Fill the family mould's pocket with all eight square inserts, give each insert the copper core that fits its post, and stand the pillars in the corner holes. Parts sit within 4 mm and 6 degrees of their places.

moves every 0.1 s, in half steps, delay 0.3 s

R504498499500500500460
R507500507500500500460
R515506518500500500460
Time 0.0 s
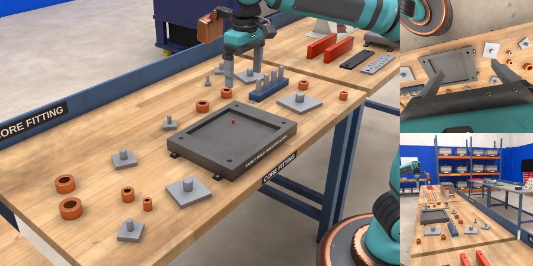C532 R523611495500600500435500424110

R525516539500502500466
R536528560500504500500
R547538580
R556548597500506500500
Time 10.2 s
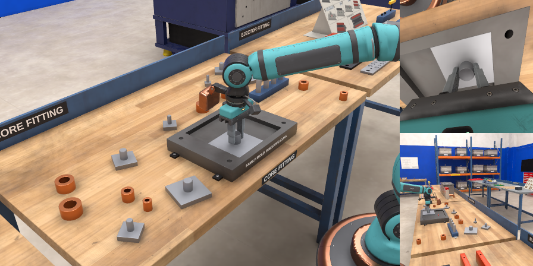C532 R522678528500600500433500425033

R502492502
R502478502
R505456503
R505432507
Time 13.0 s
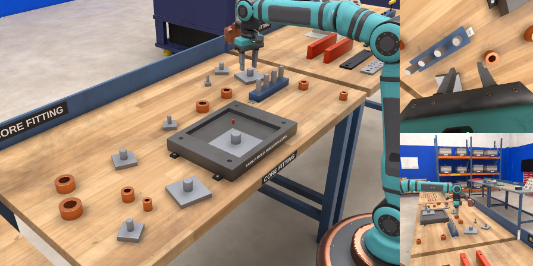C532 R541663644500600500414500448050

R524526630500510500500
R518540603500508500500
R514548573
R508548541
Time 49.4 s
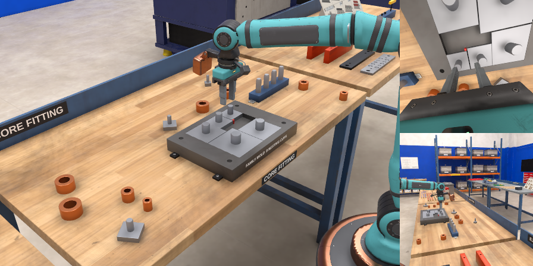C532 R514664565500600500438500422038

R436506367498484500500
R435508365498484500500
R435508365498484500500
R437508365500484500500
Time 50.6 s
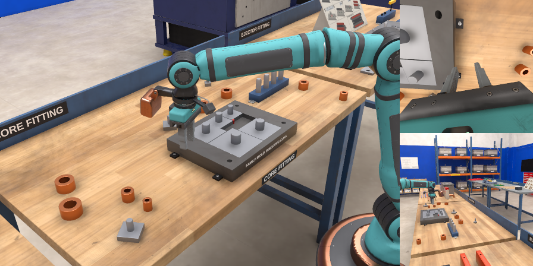C532 R482667500500600501461501408038

R436508367500484500500
R438506367500484500500
R438506367498484500500
R438506367498484500500
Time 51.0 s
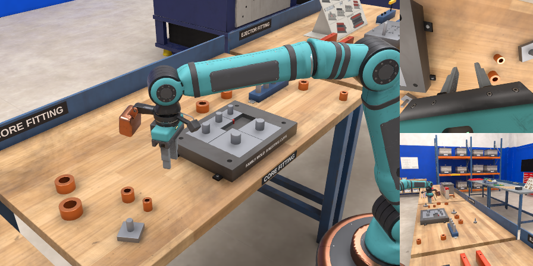C532 R471669479500600501469501405038

R438508369498484500500
R441508375498486500500
R446508388498488500500
R455510405498490500500
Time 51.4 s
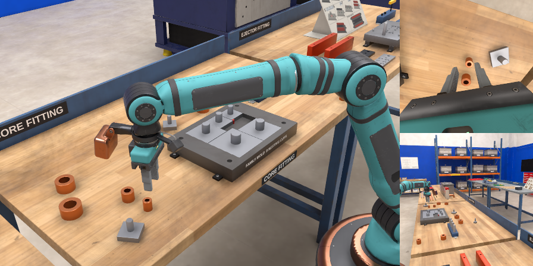C532 R460670457500600501478501402038

R471514433500492500500
R484520460
R496516482
hold
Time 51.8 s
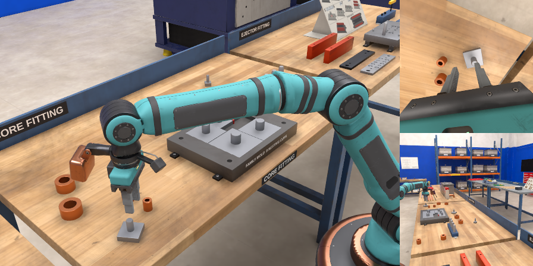C532 R451672441501600500485500401038

hold
R502498500
hold
hold
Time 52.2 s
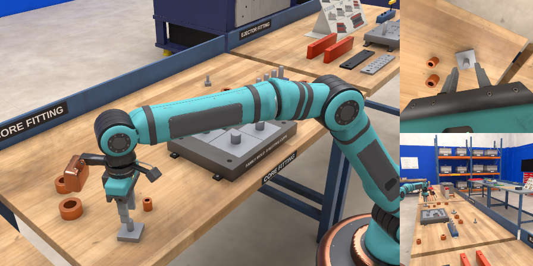C532 R450675438501600500486501401038

R502502500
R502516500
R502532502
R504546501
R504548501
R504538499
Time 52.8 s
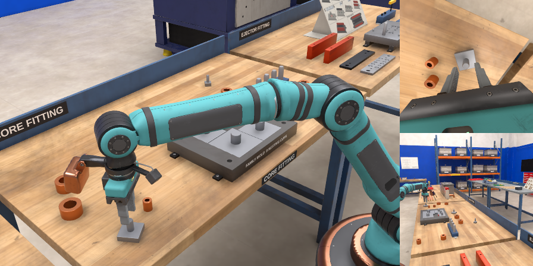C532 R450677438500600500486501401038

R502524500500500502462
hold
hold
hold
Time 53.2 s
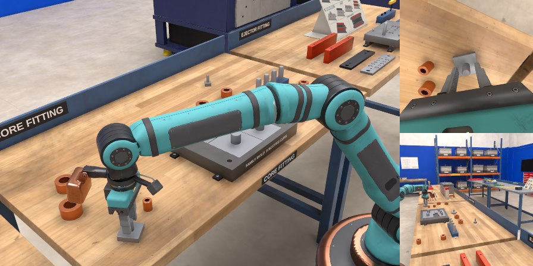C532 R450684438500600500486501401038

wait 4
R504484501
R504466501
R510438511
R517418522498502500500
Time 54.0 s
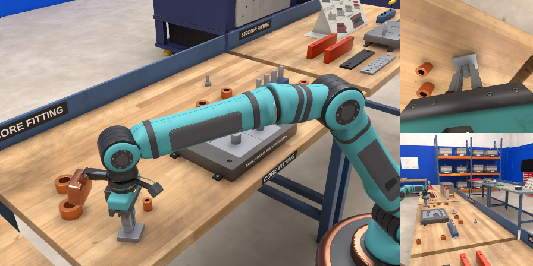C532 R450685438500600500486500401017

R533412550498506500500
R551418576498510500500
R566432598498514500500
R574450611498514500500
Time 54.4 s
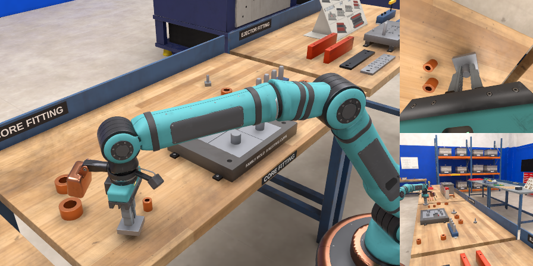C532 R452676440500600500485500401017

R576466617496514501500
R577476619496514501500
R579482620498516500500
R579484620498516500500
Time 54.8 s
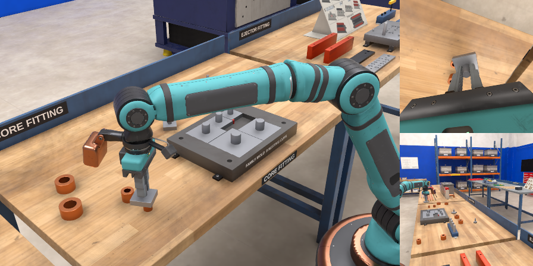C532 R462666456500600499478499402017

R579484620498516502500
R579484620498516502500
R579486620498516502500
R579486620498516500500
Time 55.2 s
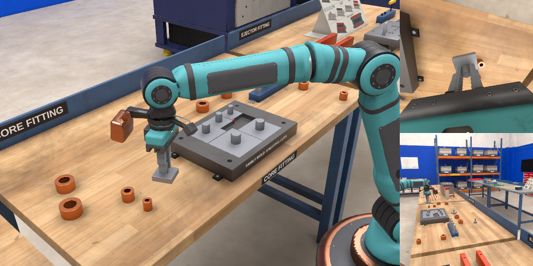C532 R474664475499600497469496405017

R579486620498516500500
R579486620498516500500
R579486620498516500500
R579486620498516502500
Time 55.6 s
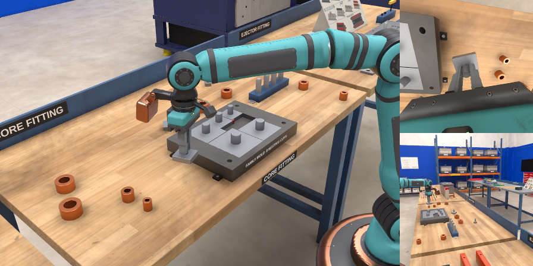C532 R486662495498600495461494408017

R579486620498516502500
R579484620498516502500
R579484620498514502500
R579486620498514500500
